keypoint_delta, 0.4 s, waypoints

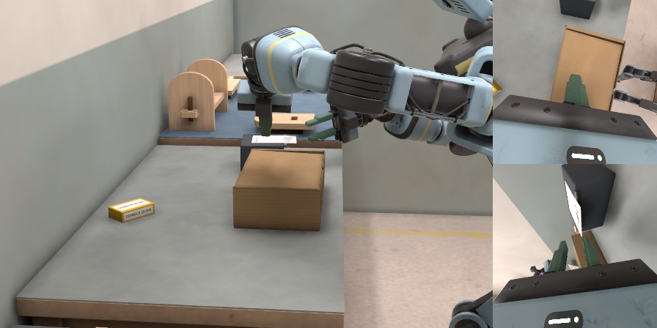R 165 448 1857, -90 20 -40, 18 98 9, 29. L 39 375 1566, 3 86 50, 99 3 -12, 0. Base. Camera 548, 0 28 96, 100 1 0

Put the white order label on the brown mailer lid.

R500501511491520525503518514 L500501500504500499495499500 B500500500
